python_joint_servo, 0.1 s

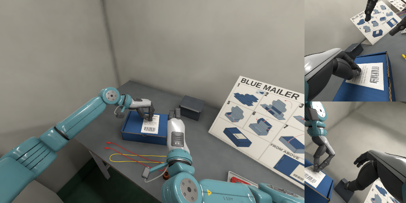R joints 44 22 -76 131 -54 -98 67, 482 -74 963, 81 -11 -58, 57 -8 82, 67, tips 15 6 124, 21 89 125, 4 88 125. L joints 66 20 -51 75 82 -58 -22, 589 11 881, -7 -34 -94, -51 82 -26, 0, tips 13 -42 124, 21 -46 124, 4 -49 124. Torso joints 245. Base. Head 0 38. Camera 179 1 1311, 78 0 -62, 0 -100 0
right.servo_j([0.768, 0.383, -1.319, 2.278, -0.935, -1.702, 1.177])
right.gripper.move(0.067)
right.move_thumb(0.015, 0.006, 0.124)
right.move_index(0.021, 0.089, 0.125)
right.move_middle(0.004, 0.088, 0.125)
left.servo_j([1.145, 0.354, -0.888, 1.308, 1.439, -1.008, -0.392])
left.gripper.move(0.000)
left.move_thumb(0.013, -0.042, 0.124)
left.move_index(0.021, -0.046, 0.124)
left.move_middle(0.004, -0.049, 0.124)
torso.move(0.245)
base.move(0.000, 0.000, 0.000)
head.move(0.000, 0.672)

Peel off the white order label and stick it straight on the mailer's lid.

right.servo_j([0.776, 0.559, -1.234, 2.411, -0.833, -1.667, 1.186])
right.gripper.move(0.072)
right.move_thumb(0.015, 0.003, 0.124)
right.move_index(0.021, 0.091, 0.125)
right.move_middle(0.004, 0.091, 0.125)
left.servo_j([1.128, 0.348, -0.892, 1.285, 1.445, -1.001, -0.418])
left.move_thumb(0.017, -0.056, 0.118)
left.move_index(0.020, -0.040, 0.121)
left.move_middle(0.005, -0.046, 0.123)
